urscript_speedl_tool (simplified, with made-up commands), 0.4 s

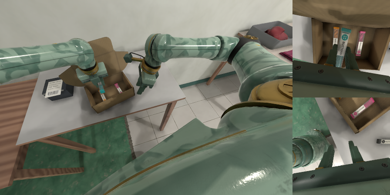R -33 387 304, -36 93 -3, -11 -1 99, 38. L -237 413 350, -9 98 18, 91 1 42, 20. Base. Camera 537, 0 84 54, 100 0 0

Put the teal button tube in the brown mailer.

right: speedl(in_tool([0.000, 0.000, 0.000, 0.00, 0.00, 0.00]), a=5)
right: rq_move(166)
left: speedl(in_tool([0.015, 0.064, 0.015, 0.05, 0.00, -0.24]), a=5)
left: rq_move(217)
set_base([0.000, 0.000, 0.000])
